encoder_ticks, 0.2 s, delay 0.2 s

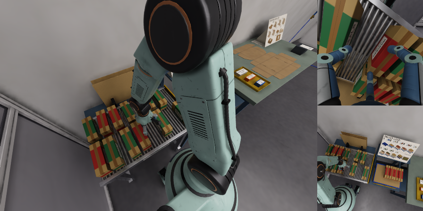R joints -15 18 135 -8 22 -68, 321 84 124, 1 -2 -100, 0 100 -2, 93, tips 0 -55 146, 47 27 147, -47 27 146. Torso joints 306. Base. Head -31 55. Camera 32 173 748, 49 -30 -82, -52 -85 0
1876,2252,3585,1962,2296,1278,93,0,-55,146,47,27,147,-47,27,146,306,0,0,2048,1692,2673

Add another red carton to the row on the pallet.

1762,2268,3560,1976,2307,1378,94,0,-55,146,47,27,147,-47,27,146,306,0,0,2048,1692,2673
